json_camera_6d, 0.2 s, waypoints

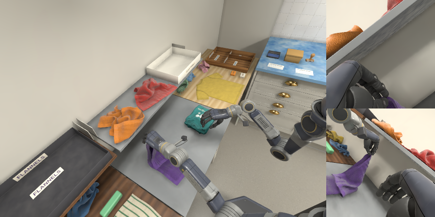R 258 101 934, -43 65 63, -90 -28 -33, 40, tips 15 19 124, 21 74 125, 4 75 125, -13 75 121, -28 77 109. L -76 166 901, -43 22 88, 60 80 9, 0, tips 14 -41 124, 21 -55 126, 4 -54 125, -13 -48 122, -28 -50 110. Base. Camera 978, -8 -70 -71
{"right": {"position": [0.258, 0.101, 0.934], "rotation": [0.041, 0.707, -0.706, -0.904, -0.275, -0.328], "gripper": 0.040, "thumb": [0.015, 0.019, 0.124], "index": [0.021, 0.074, 0.125], "middle": [0.004, 0.075, 0.125], "ring": [-0.013, 0.075, 0.121], "little": [-0.028, 0.077, 0.109]}, "left": {"position": [-0.076, 0.166, 0.901], "rotation": [0.677, -0.563, 0.475, 0.598, 0.796, 0.093], "gripper": 0.000, "thumb": [0.014, -0.041, 0.124], "index": [0.021, -0.055, 0.126], "middle": [0.004, -0.054, 0.125], "ring": [-0.013, -0.048, 0.122], "little": [-0.028, -0.050, 0.110]}, "base": [0.000, 0.000, 0.000]}

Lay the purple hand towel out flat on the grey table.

{"right": {"position": [0.257, 0.101, 0.934], "rotation": [0.040, 0.707, -0.706, -0.900, -0.282, -0.333], "gripper": 0.040, "thumb": [0.015, 0.019, 0.124], "index": [0.021, 0.074, 0.125], "middle": [0.004, 0.076, 0.125], "ring": [-0.013, 0.076, 0.121], "little": [-0.028, 0.078, 0.109]}, "left": {"position": [-0.051, 0.176, 0.889], "rotation": [0.677, -0.564, 0.474, 0.599, 0.796, 0.092], "gripper": 0.000, "thumb": [0.016, -0.051, 0.121], "index": [0.020, -0.047, 0.123], "middle": [0.005, -0.051, 0.124], "ring": [-0.013, -0.048, 0.122], "little": [-0.028, -0.050, 0.110]}, "base": [0.029, 0.005, 0.002]}
